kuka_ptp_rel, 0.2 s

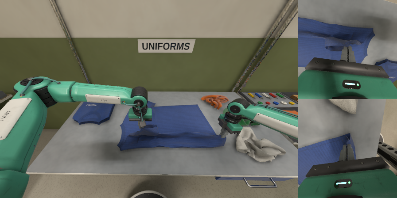R joints 69 76 -81 110 87 -88 -56, 457 -445 883, -17 0 -98, -98 0 17, 3. L joints 93 26 -97 116 -90 84 -91, 465 40 963, 0 1 -100, 0 100 1, 2. Torso joints 635. Base. Head 0 40. Camera 140 -2 1435, 76 0 -64, 0 -100 0

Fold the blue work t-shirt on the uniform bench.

R: PTP_REL {A1 0.48, A2 2.70, A3 -1.79, A4 3.61, A5 -1.67, A6 3.45, A7 1.15}
R: GRIP(1.9)
L: PTP_REL {A1 0.58, A2 0.03, A3 -0.68, A4 4.03, A5 -0.19, A6 -0.66, A7 3.95}
L: GRIP(0.0)
SET_torso({t1 2.3})
